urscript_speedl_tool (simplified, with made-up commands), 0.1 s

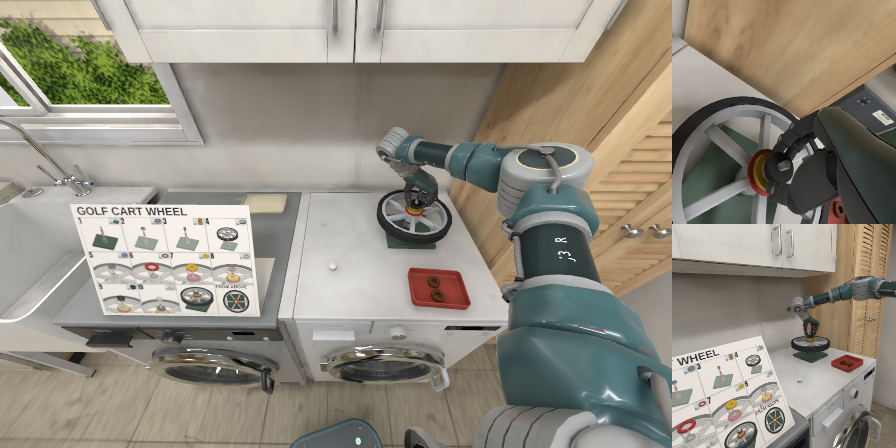R 258 461 555, 2 100 0, 100 -2 -10, 27, tips 14 23 124, 24 65 126, 6 66 125, -10 40 59, -21 40 54. Base. Camera 1452, 0 71 70, 100 0 0

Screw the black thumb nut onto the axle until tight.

speedl(in_tool([-0.006, 0.000, 0.001, 0.01, 0.02, 0.84]), a=5)
rq_move(223)
set_thumb([0.000, 0.000, 0.000])
set_index([0.000, 0.000, 0.000])
set_middle([0.000, 0.000, 0.000])
set_ring([0.000, 0.000, 0.000])
set_little([0.000, 0.000, 0.000])
set_base([0.000, 0.000, 0.00])
